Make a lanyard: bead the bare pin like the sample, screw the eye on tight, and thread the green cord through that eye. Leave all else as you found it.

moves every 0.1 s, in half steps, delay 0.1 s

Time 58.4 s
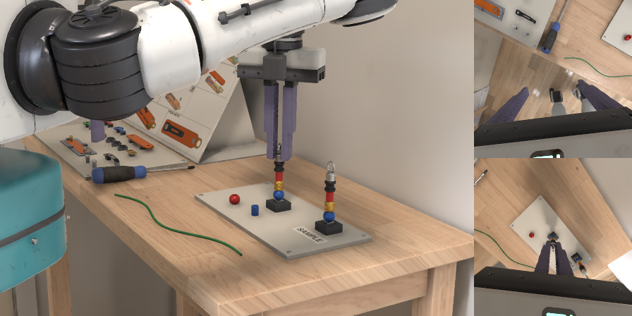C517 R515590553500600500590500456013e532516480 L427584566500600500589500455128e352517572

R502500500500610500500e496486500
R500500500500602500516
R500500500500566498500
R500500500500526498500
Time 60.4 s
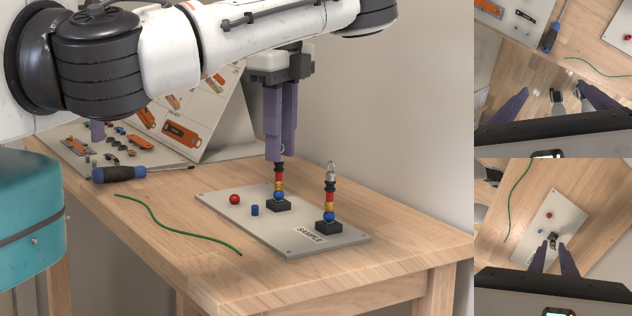C517 R515590553500600500550500587029e533520480 L427584566500600500589500455128e352517572

R500500500500390500500
R500500500500398500471
R500500500500434500500
R500500500500474500500
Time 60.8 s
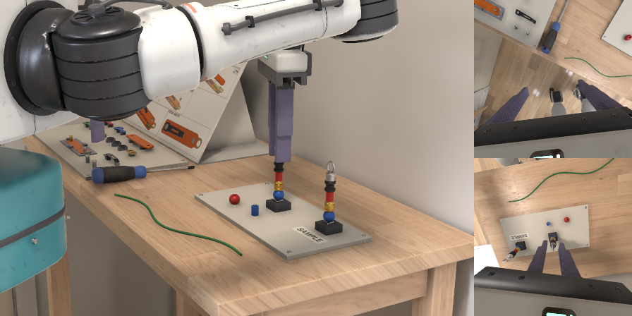C517 R515590553500600500475500597029e533521480 L427584566500600500589500455128e352517572

hold
R500500500500502500500
R500500500500524500500
R500500500500552500500e498490500
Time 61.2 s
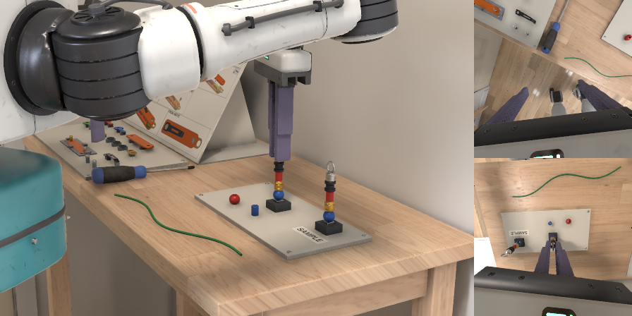C517 R515590553500600500472500596013e533521480 L427584566500600500589500455128e352517572

R500500500500578500500
R500500500500598500500
R500500500500608500500
R500500500500610500500
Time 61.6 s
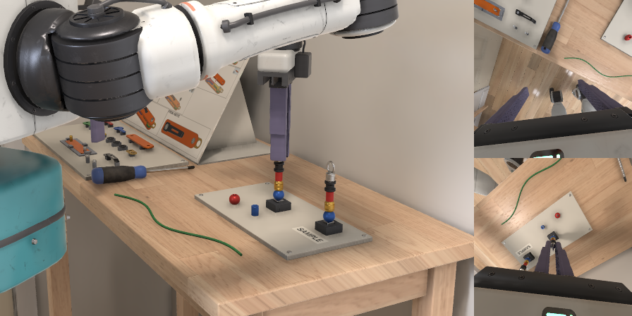C517 R515590553500600500535500594013e533520480 L427584566500600500589500455128e352517572

R500500500500610500500e498490500
R500500500500610500500
R500500500500610500500
R500500500500608500500
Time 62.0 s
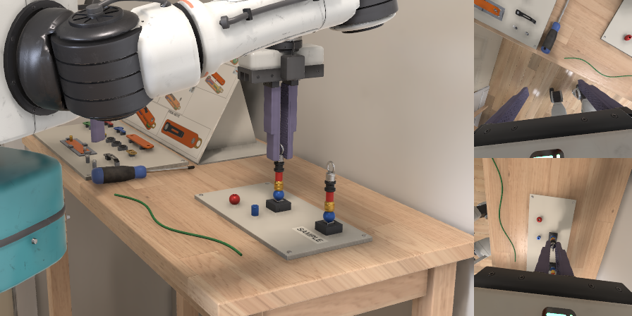C517 R515590553500600500593500536013e532518480 L427584566500600500589500455128e352517572

R500500500500608500500e498488498
R500500500500610500500
R500500502500610500500
R500500502500610500500
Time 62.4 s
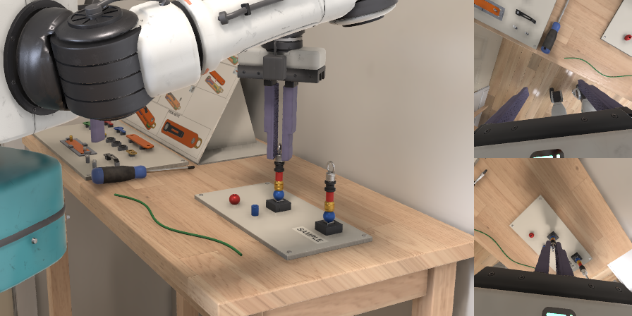C517 R515590553500600500590500455013e532516480 L427584566500600500589500455128e352517572

R500500500500610498500
R500500500500602498516e496484498
R500500500500566500500
R502500500500526500500
